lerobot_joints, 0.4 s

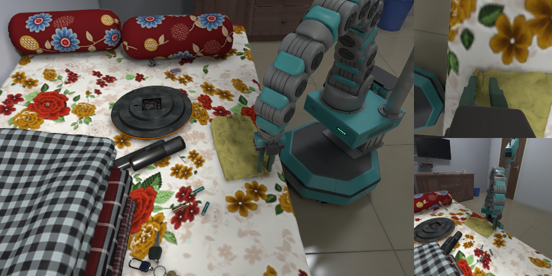R joints -16 11 -1 20 3 22 -50, 579 174 20, 0 0 -100, 92 -39 0, 18. Torso joints 211. Camera 1035 641 771, -34 -62 -70, -87 49 -1
{"j1.pos": -16.4, "j2.pos": 10.8, "j3.pos": -1.5, "j4.pos": 20.4, "j5.pos": 3.0, "j6.pos": 21.9, "j7.pos": -50.3, "grip.pos": 23, "t1.pos": 210.5}

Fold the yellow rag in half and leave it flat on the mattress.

{"j1.pos": -16.4, "j2.pos": 10.6, "j3.pos": -1.4, "j4.pos": 20.0, "j5.pos": 3.0, "j6.pos": 22.6, "j7.pos": -50.3, "grip.pos": 23, "t1.pos": 210.5}
